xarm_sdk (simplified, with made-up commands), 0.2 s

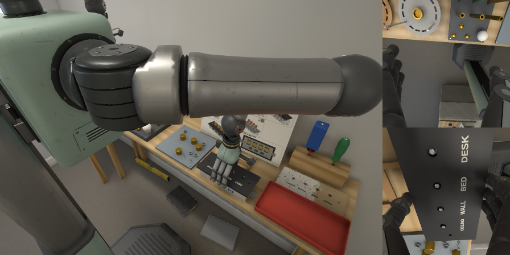R 388 -257 44, 0 2 -100, -100 0 0, 101, tips 0 -59 146, 23 60 147, 0 60 147, -23 60 147. L 389 387 349, 0 0 -100, 0 -100 0, 126, tips 0 76 145, 23 -74 147, 0 -74 147, -23 -74 147. Base. Camera -64 -496 654, 58 54 -61, 64 -77 -6
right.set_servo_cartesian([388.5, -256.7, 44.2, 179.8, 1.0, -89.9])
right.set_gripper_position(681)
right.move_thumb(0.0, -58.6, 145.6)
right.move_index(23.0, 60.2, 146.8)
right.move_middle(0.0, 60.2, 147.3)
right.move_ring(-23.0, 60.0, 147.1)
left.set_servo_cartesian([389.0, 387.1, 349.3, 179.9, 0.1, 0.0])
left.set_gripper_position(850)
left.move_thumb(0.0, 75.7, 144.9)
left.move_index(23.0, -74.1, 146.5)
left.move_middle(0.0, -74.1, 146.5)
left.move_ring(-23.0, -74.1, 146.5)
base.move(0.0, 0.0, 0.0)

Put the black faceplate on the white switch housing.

right.set_servo_cartesian([388.7, -257.8, 39.0, 179.8, 1.0, -89.9])
right.set_gripper_position(580)
right.move_thumb(0.0, -42.7, 146.2)
right.move_index(23.0, 51.5, 147.8)
right.move_middle(0.0, 52.6, 148.3)
right.move_ring(-23.0, 51.3, 148.1)
left.set_servo_cartesian([388.9, 387.0, 349.3, 179.9, 0.2, 0.0])
base.move(0.0, -0.1, 0.0)
